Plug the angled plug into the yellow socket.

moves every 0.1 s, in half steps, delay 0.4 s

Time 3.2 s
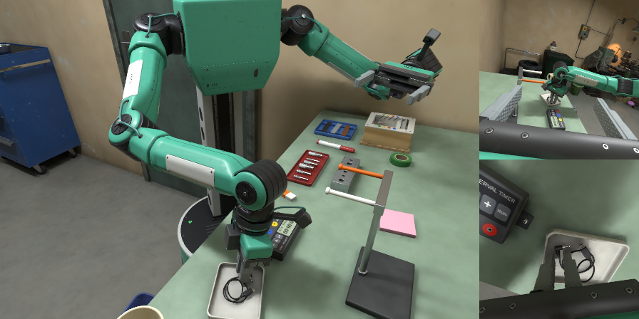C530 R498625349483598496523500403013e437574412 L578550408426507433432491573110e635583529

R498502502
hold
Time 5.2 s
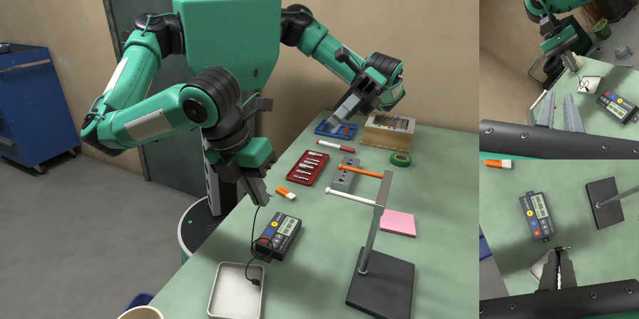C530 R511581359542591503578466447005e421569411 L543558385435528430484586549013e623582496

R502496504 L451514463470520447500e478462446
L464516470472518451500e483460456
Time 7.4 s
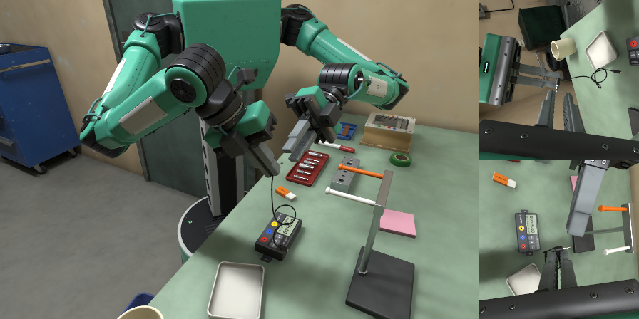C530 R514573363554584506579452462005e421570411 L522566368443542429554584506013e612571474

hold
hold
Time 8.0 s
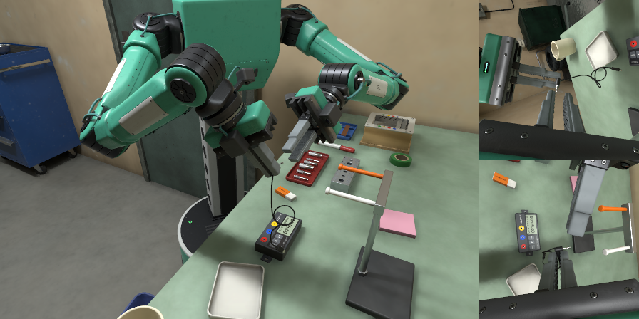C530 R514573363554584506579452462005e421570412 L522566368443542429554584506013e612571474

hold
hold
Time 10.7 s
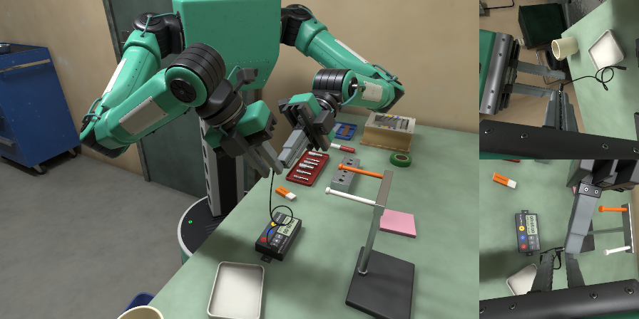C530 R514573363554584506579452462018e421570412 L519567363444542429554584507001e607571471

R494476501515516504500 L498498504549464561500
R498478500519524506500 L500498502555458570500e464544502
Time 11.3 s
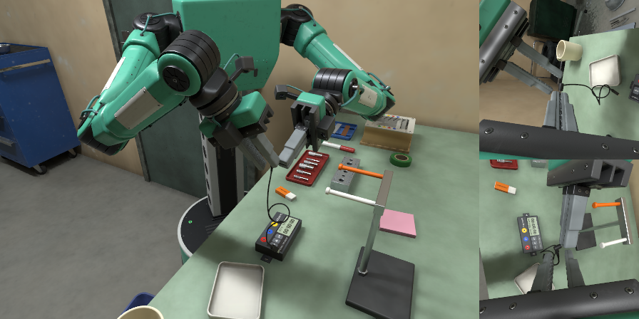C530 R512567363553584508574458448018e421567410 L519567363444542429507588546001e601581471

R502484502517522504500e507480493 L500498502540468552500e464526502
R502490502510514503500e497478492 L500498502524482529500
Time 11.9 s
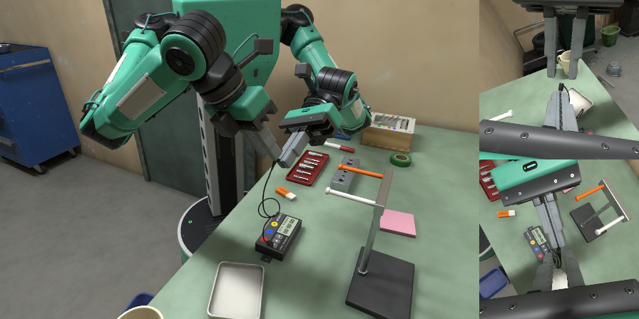C530 R513563362550586512558477422018e424561408 L519567363444542429438536570001e588592473

hold
hold
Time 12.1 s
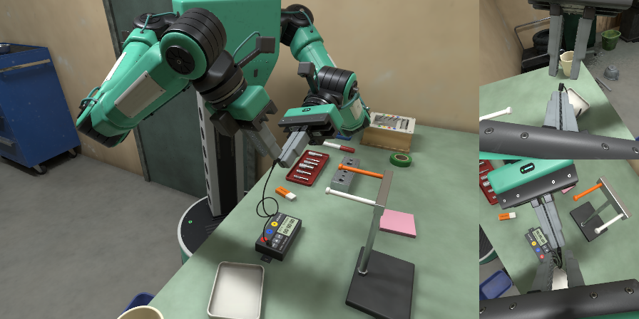C530 R513562362550586512557478421018e424561407 L519567363444542429437534570001e588592472

hold
hold
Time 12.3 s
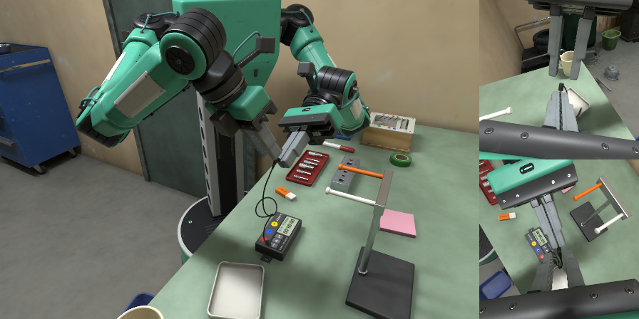C530 R513562362550586512557478421018e424561408 L519567363444542429437534570001e588592472

hold
hold
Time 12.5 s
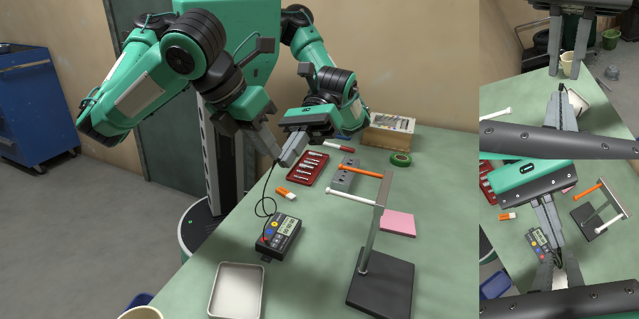C530 R513562362550586512557478421018e424561408 L519567363444542429437534570001e588592472

hold
hold
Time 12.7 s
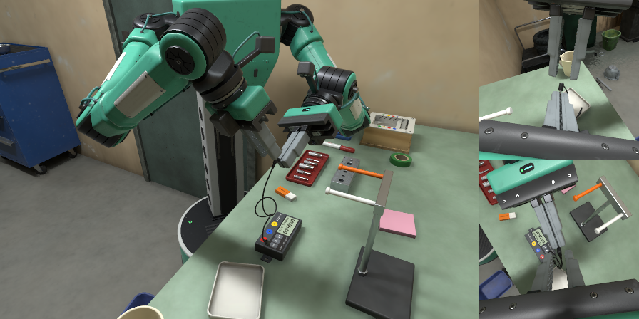C530 R513562362550586512557478421018e424561408 L519567363444542429437534570001e588592472

hold
hold
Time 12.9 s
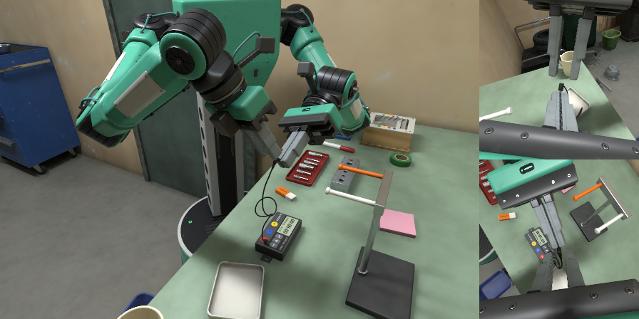C530 R513562362550586512557478421018e424561408 L519567363444542429437534570001e588592472

R504506504
R510512503500502500500
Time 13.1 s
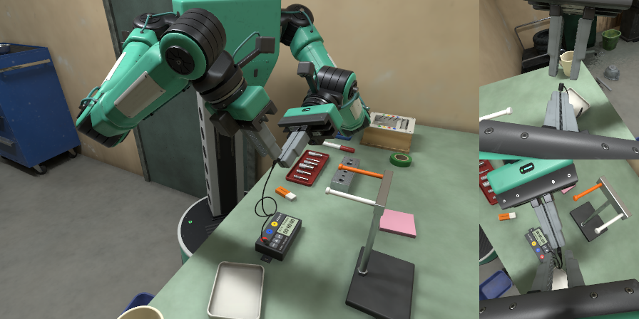C530 R513562362550586512557478421018e424561408 L519567363444542429437534570001e588592472

R511514505
R509512505
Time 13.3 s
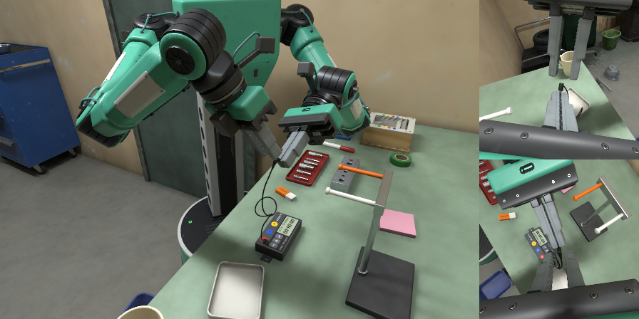C530 R513562362550586512557478421018e424561408 L519567363444542429437535570001e588592472

hold
R502502502
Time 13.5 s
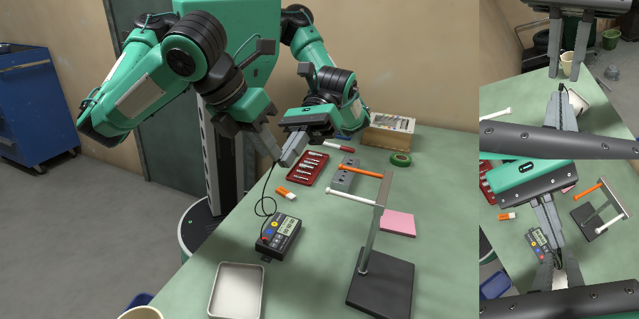C530 R514564362550586512557478421018e424562408 L519567363444542429437535570001e588592472

hold
R502498504
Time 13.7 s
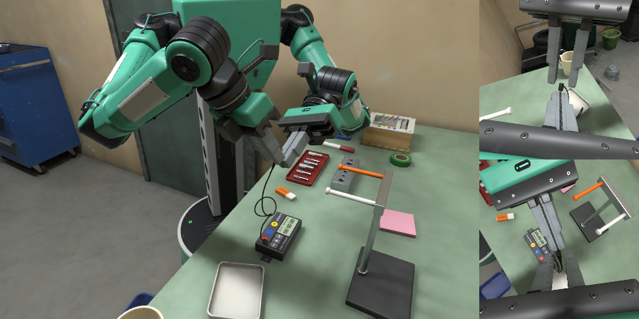C530 R515566362550586512556478420018e424563408 L519567363444542429437534570001e588592472

R502496504500500500482
hold
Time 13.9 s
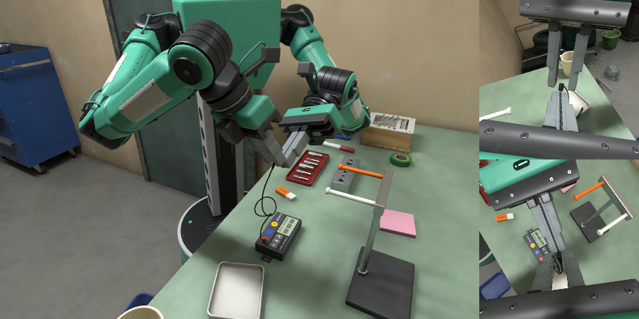C530 R515566362550586512556478420018e424563408 L519567363444542429437535570001e588592472

hold
hold
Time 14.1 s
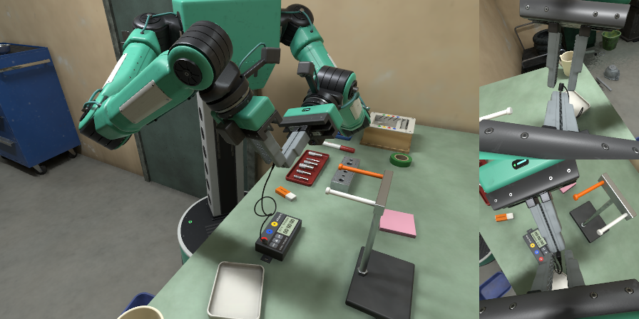C530 R515566362550586512556478420018e424563408 L519567363444542429437535570001e588592472

hold
hold
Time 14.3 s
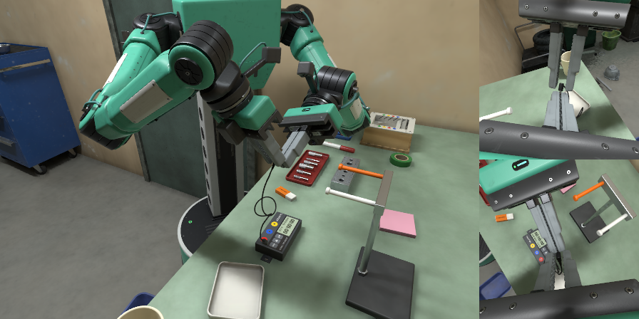C530 R515566362550586512556478420006e425563408 L519567363444542429437534570001e588592472

L500498504500500502540
L500498504500500502540
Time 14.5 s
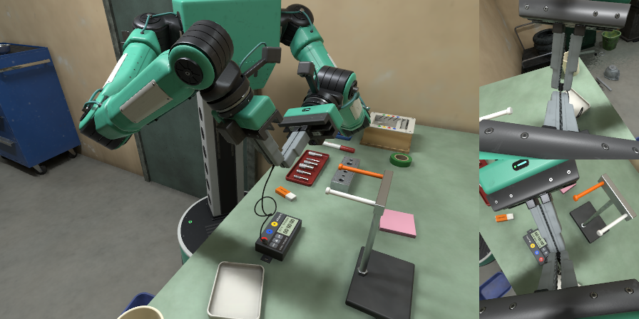C530 R515566362550586512556478420006e425563408 L519567363444542429437535570001e588592472

L500498502500500500532
L500498502
hold
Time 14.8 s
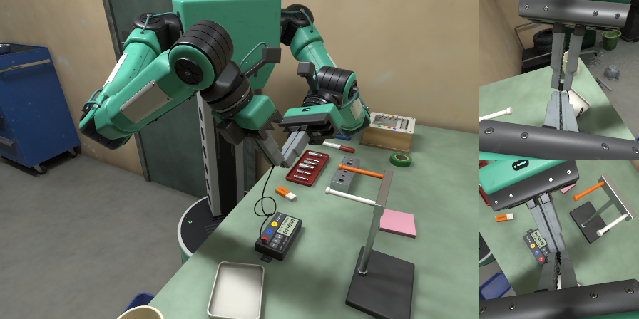C530 R515566362550586512556478420006e425563408 L519567363444542429437534570003e588592472

hold
R496502498 L507492511
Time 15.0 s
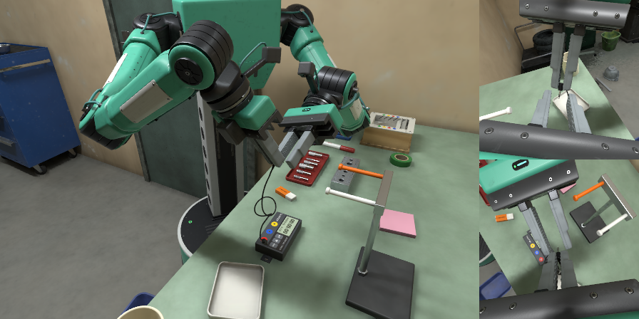C530 R515566362550586512556478420006e425563408 L519567363444542429437534570041e588592472

R491506493 L519484528
R495520491496496500500 L536472546
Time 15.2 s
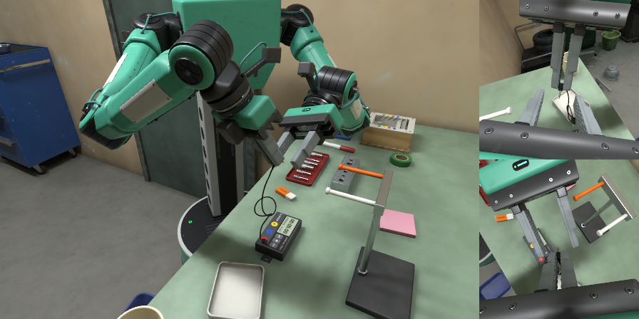C530 R515566362550586512556478420006e425563408 L519567363444542429437534570045e588592472

R505538495490490501500 L550460565
R519556504480480504500 L550460567
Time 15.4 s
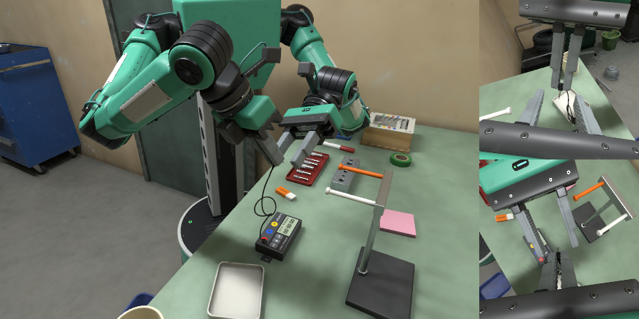C530 R515566362550586512556478420006e424563408 L519567363444542429437534570045e588592473

R530568513466466506500 L538470552
R536574516459456507500 L522482532
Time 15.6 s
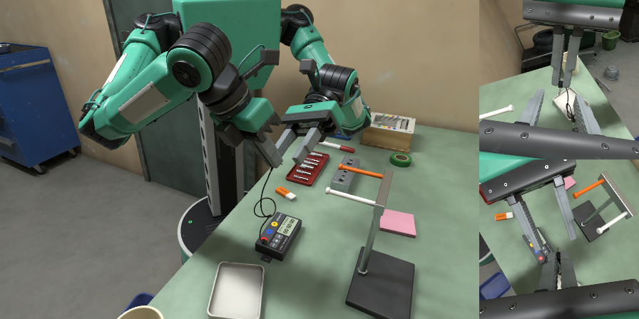C530 R514567361550586512557478421006e424563408 L521565367444542429437534570045e592593475

R536574518457454509500 L508490513
R535574520457452511500
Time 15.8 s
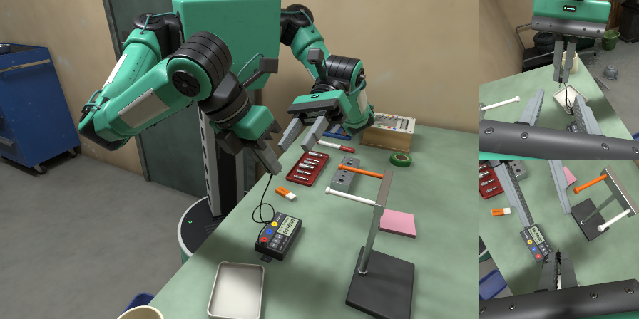C530 R515573360549587510561475425006e424565409 L527561374444542429437534570045e597593479

R533572520459450513500e517522508
R521564524459450515500
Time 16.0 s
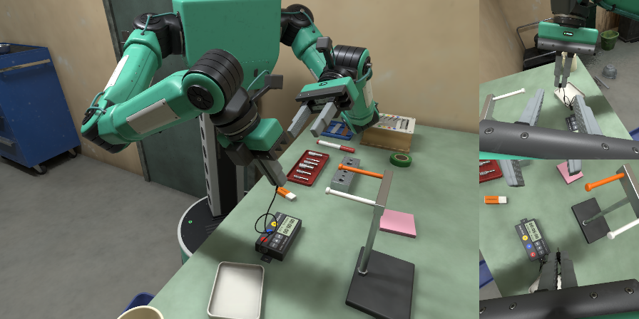C530 R519581362545589505572467439006e424568410 L531558379444542429437534570045e599593481

R504554530460450517500
R486542536462450519500
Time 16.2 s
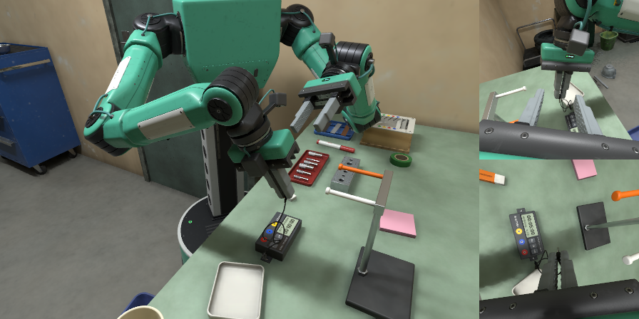C530 R523589363542591498583461459006e425570411 L531558379444542429437534570045e600593481

R477536541466450522500 L498498502
R472532539467450524500
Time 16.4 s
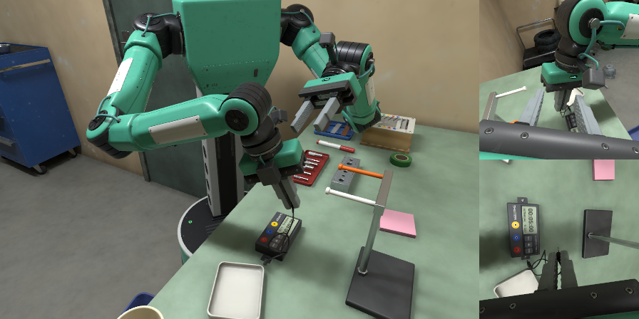C530 R526597366538592492590461482006e426572412 L531558379444542429437534570045e600593481

R476528537467450526500
R478524533473456523500
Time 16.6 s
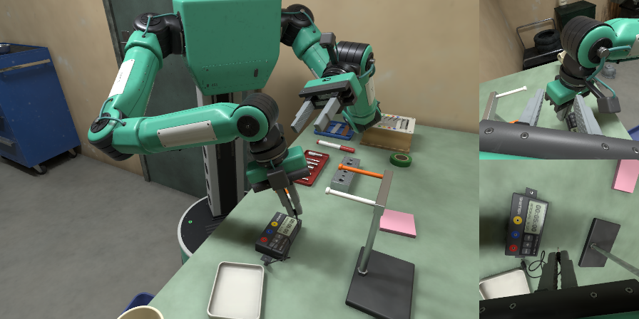C530 R526603369534593485594466505006e423573412 L531558379444542429437534570045e600593481

R483520526480468518500
R486514520487480514500e494504503
